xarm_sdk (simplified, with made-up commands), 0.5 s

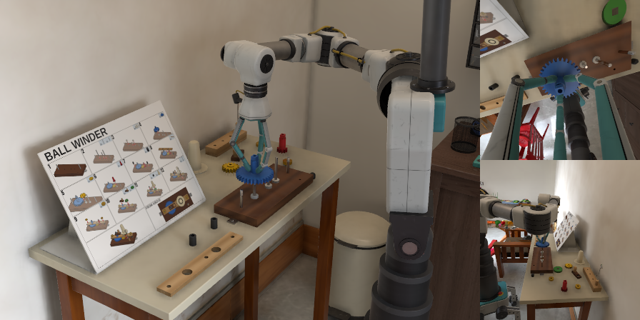R 415 -189 117, 0 0 -100, -93 -38 0, 16, tips 0 -13 200, 12 7 199, -14 8 199. Base. Camera 63 1324 869, 23 -88 -43, -97 -25 1
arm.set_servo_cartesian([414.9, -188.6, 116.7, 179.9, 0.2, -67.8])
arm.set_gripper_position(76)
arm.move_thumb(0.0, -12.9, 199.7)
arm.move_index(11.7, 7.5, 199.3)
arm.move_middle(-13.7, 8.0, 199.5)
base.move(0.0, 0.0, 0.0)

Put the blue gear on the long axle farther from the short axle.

arm.set_servo_cartesian([415.0, -189.0, 66.2, 179.9, 0.2, -67.3])
arm.set_gripper_position(3)
arm.move_thumb(0.0, -2.7, 196.7)
arm.move_index(-2.9, 0.6, 193.7)
arm.move_middle(1.4, -0.9, 193.2)
base.move(-0.1, 0.0, 0.0)
